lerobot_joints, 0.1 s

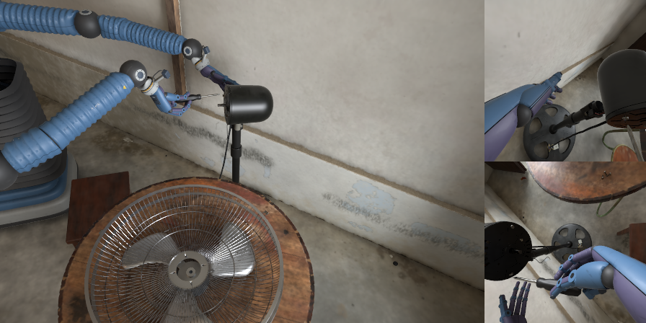R joints 97 65 -70 102 70 -69 172, 903 -420 836, 80 48 -36, -9 -50 -86, 17, tips 14 25 144, 24 54 143, 6 60 143, -9 35 58. L joints 106 -14 -91 25 107 -41 72, 1046 -357 763, -11 -86 -49, -88 -15 45, 5, tips 62 -120 84, 26 -137 132, -5 -143 138, -21 -132 135. Torso joints 125. Camera 765 -1476 1616, 23 65 -73, 96 -29 5
{"right_j1.pos": 97.2, "right_j2.pos": 64.7, "right_j3.pos": -70.2, "right_j4.pos": 101.7, "right_j5.pos": 69.7, "right_j6.pos": -68.8, "right_j7.pos": 172.5, "right_grip.pos": 14, "right_thumb_x.pos": 14.5, "right_thumb_y.pos": 25.4, "right_thumb_z.pos": 144.3, "right_index_x.pos": 23.9, "right_index_y.pos": 54.0, "right_index_z.pos": 142.6, "right_middle_x.pos": 6.1, "right_middle_y.pos": 60.0, "right_middle_z.pos": 143.0, "right_ring_x.pos": -8.9, "right_ring_y.pos": 35.4, "right_ring_z.pos": 58.1, "left_j1.pos": 105.7, "left_j2.pos": -13.6, "left_j3.pos": -91.3, "left_j4.pos": 24.6, "left_j5.pos": 107.3, "left_j6.pos": -41.5, "left_j7.pos": 71.5, "left_grip.pos": 4, "left_thumb_x.pos": 61.9, "left_thumb_y.pos": -120.0, "left_thumb_z.pos": 83.7, "left_index_x.pos": 26.4, "left_index_y.pos": -136.5, "left_index_z.pos": 132.4, "left_middle_x.pos": -5.3, "left_middle_y.pos": -143.3, "left_middle_z.pos": 138.0, "left_ring_x.pos": -20.6, "left_ring_y.pos": -132.2, "left_ring_z.pos": 135.2, "t1.pos": 124.7}

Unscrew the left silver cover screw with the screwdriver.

{"right_j1.pos": 86.4, "right_j2.pos": 61.8, "right_j3.pos": -55.8, "right_j4.pos": 102.0, "right_j5.pos": 65.5, "right_j6.pos": -74.1, "right_j7.pos": 172.7, "right_grip.pos": 1, "right_thumb_x.pos": 16.3, "right_thumb_y.pos": 50.3, "right_thumb_z.pos": 142.3, "right_index_x.pos": 21.7, "right_index_y.pos": 43.8, "right_index_z.pos": 138.5, "right_middle_x.pos": 5.5, "right_middle_y.pos": 45.3, "right_middle_z.pos": 136.0, "right_ring_x.pos": -8.9, "right_ring_y.pos": 34.6, "right_ring_z.pos": 58.5, "left_j1.pos": 105.6, "left_j2.pos": -13.6, "left_j3.pos": -91.2, "left_j4.pos": 24.6, "left_j5.pos": 107.3, "left_j6.pos": -41.4, "left_j7.pos": 71.5, "left_grip.pos": 4, "left_thumb_x.pos": 61.5, "left_thumb_y.pos": -120.8, "left_thumb_z.pos": 83.5, "left_index_x.pos": 26.3, "left_index_y.pos": -136.6, "left_index_z.pos": 132.4, "left_middle_x.pos": -4.9, "left_middle_y.pos": -142.9, "left_middle_z.pos": 138.5, "left_ring_x.pos": -20.8, "left_ring_y.pos": -132.8, "left_ring_z.pos": 135.5, "t1.pos": 125.0}
